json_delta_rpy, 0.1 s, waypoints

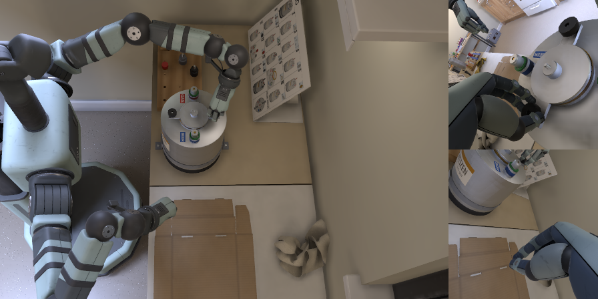R 360 -264 1048, 0 0 -100, 83 56 0, 0, tips 13 37 104, 14 46 105, 5 37 57, -8 35 50. L 553 50 1021, 0 0 -100, 49 87 0, 15, tips 19 -26 103, 22 -52 105, 4 -55 104, -8 -36 47. Base. Camera 372 -599 2264, 14 38 -91, 99 -14 9

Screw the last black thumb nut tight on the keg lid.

{"right": {"position": {"x": 0.2, "y": -0.3, "z": -0.2}, "rotation": {"roll": 0.3, "pitch": -0.1, "yaw": -0.1}, "grip": 0.01, "thumb": {"thumb_x": 0.0, "thumb_y": 2.3, "thumb_z": -1.0}, "index": {"index_x": 0.2, "index_y": -2.7, "index_z": -0.9}, "middle": {"middle_x": 0.0, "middle_y": 0.0, "middle_z": 0.1}, "ring": {"ring_x": 0.0, "ring_y": 0.0, "ring_z": -0.5}}, "left": {"position": {"x": 1.3, "y": -1.3, "z": 1.0}, "rotation": {"roll": 0.2, "pitch": 0.0, "yaw": -0.4}, "grip": 0.02, "thumb": {"thumb_x": -0.3, "thumb_y": -1.5, "thumb_z": -0.5}, "index": {"index_x": -1.6, "index_y": -0.6, "index_z": 0.0}, "middle": {"middle_x": 0.5, "middle_y": 2.1, "middle_z": -0.5}, "ring": {"ring_x": 0.0, "ring_y": 1.4, "ring_z": 1.2}}, "base": {"forward": 0.1, "left": -0.1, "turn_left": 0.0}}
